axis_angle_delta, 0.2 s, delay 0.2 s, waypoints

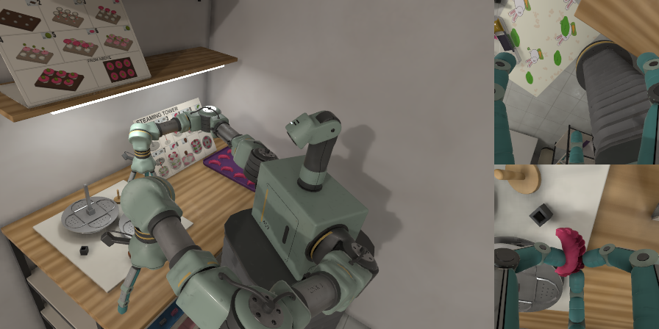R 363 -552 899, -2 2 -100, -98 -19 1, 19, tips 0 -20 132, 14 8 133, -14 8 133. L 450 49 1105, 0 0 -100, 0 -100 0, 142, tips 0 82 147, 71 -41 147, -71 -41 147. Base. Camera 522 495 1721, -43 -72 -55, -89 43 13

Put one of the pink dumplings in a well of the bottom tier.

right position: 7.9 2.7 0.1; rotation: 0.01 0.02 -1.00 3.0; gripper: 1.8; thumb: 0.0 0.0 -0.1; index: -0.1 0.0 0.0; middle: 0.1 0.0 -0.1
left position: 0.0 -0.1 0.1
